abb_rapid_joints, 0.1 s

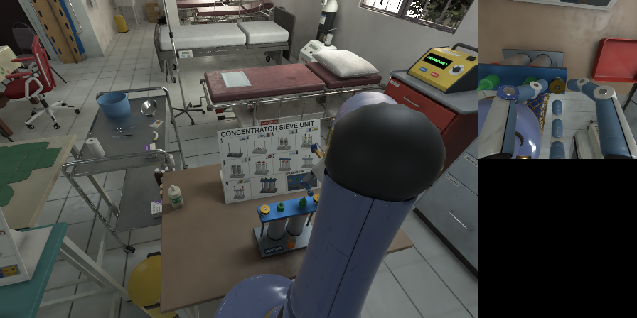R joints 13 10 -22 116 5 55 79, 374 -207 212, 0 0 -100, -45 -89 0, 36, tips 0 -26 146, 23 13 146, -23 13 147. Torso joints 581. Base. Camera 20 132 761, 71 -16 -69, -23 -97 0
MoveAbsJ [13.4,9.9,-22.2,115.6,4.7,55.3,79.0], vmax, fine, tool0;
g_MoveTo 36.4;
Set_thumb [0.0,-25.9,146.2];
Set_index [22.9,12.9,146.3];
Set_middle [-23.0,12.9,146.7];
Set_torso [581.5];
Set_base [0.0,0.0,0.0];

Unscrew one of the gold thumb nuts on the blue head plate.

MoveAbsJ [10.3,11.6,-25.8,116.4,6.4,53.8,108.0], vmax, fine, tool0;
g_MoveTo 36.2;
Set_thumb [0.0,-25.1,146.2];
Set_index [23.1,12.9,146.2];
Set_middle [-22.4,13.0,146.6];
Set_base [0.2,-0.1,0.0];
